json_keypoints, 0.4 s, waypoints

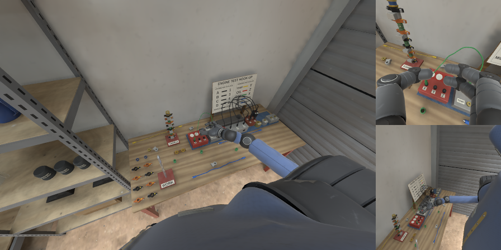R 684 -359 259, 82 26 -51, 31 -95 2, 23, tips 0 -23 159, 15 22 160, -15 22 160. Base. Camera 126 -35 1011, 62 -21 -75, -33 -94 0
{"arm": {"points": [585.6, -389.9, 320.3, 677.2, -338.7, 258.3, 690.5, -379.0, 259.1], "thumb": [0.0, -23.2, 158.7], "index": [15.2, 21.7, 159.7], "middle": [-15.2, 22.0, 160.0]}, "base": [0.0, 0.0, 0.000]}

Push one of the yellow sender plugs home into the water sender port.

{"arm": {"points": [653.2, -365.6, 384.5, 700.6, -290.9, 300.6, 730.2, -321.1, 301.2], "thumb": [0.0, -22.8, 158.2], "index": [15.2, 22.2, 159.7], "middle": [-15.2, 22.0, 159.9]}}
